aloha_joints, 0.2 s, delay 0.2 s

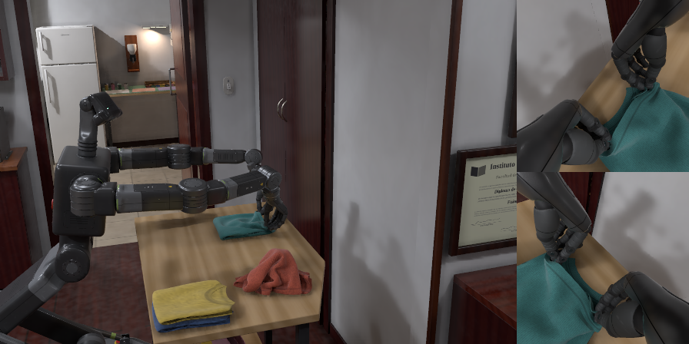R joints 96 6 -81 32 92 -73 8, 679 -54 41, -40 10 -91, 87 37 -34, 0, tips 15 46 123, 19 58 125, 5 56 125, -12 52 122, -28 54 109. L joints 97 6 -86 26 101 -73 -3, 681 75 41, -41 -7 -91, -83 44 34, 0, tips 13 -49 123, 22 -53 126, 3 -55 125, -13 -47 122, -27 -49 109. Torso joints 180. Base. Camera 231 -1894 834, 21 93 -30, 97 -23 -3
[1.697, 0.098, -1.509, 0.453, 1.760, -1.280, -0.049, 0.00, 0.013, -0.049, 0.123, 0.022, -0.053, 0.126, 0.003, -0.055, 0.125, -0.013, -0.047, 0.122, -0.027, -0.049, 0.109, 1.671, 0.104, -1.420, 0.551, 1.613, -1.270, 0.134, 0.00, 0.015, 0.046, 0.123, 0.019, 0.058, 0.125, 0.005, 0.056, 0.125, -0.012, 0.052, 0.122, -0.028, 0.054, 0.109, 0.180, 0.000, 0.000, 0.000]

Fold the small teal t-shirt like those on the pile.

[1.696, 0.133, -1.503, 0.514, 1.755, -1.249, -0.031, 0.10, 0.015, -0.032, 0.125, 0.022, -0.062, 0.126, 0.004, -0.061, 0.126, -0.013, -0.063, 0.123, -0.028, -0.062, 0.110, 1.665, 0.140, -1.412, 0.616, 1.606, -1.235, 0.156, 0.10, 0.015, 0.033, 0.124, 0.021, 0.062, 0.126, 0.004, 0.061, 0.126, -0.012, 0.061, 0.121, -0.028, 0.063, 0.109, 0.180, 0.000, 0.000, 0.000]
